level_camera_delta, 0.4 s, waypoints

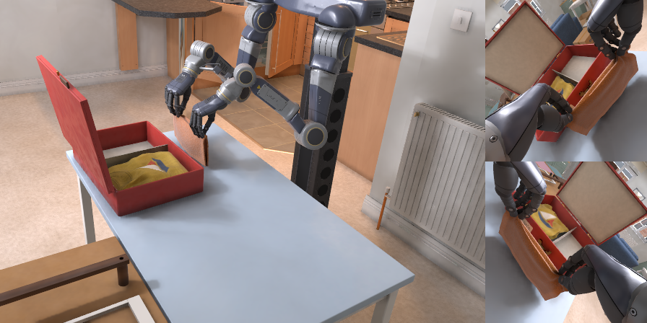R -189 642 1530, -8 100 -4, -60 -8 -80, 0, tips 17 40 124, 23 56 127, 5 54 126, -13 47 122, -27 49 109. L -94 643 1374, -7 100 -5, 98 8 19, 0, tips 15 -42 124, 21 -56 125, 4 -56 127, -13 -48 122, -27 -51 109. Base. Camera 776, 3 48 88, 100 -6 0

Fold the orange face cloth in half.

R502506502499501502500t502532482i496478489m500488494r500501500l500501500 L503506499499499502500t505467481i499518492m501514493r500500500l500500500 B500500500
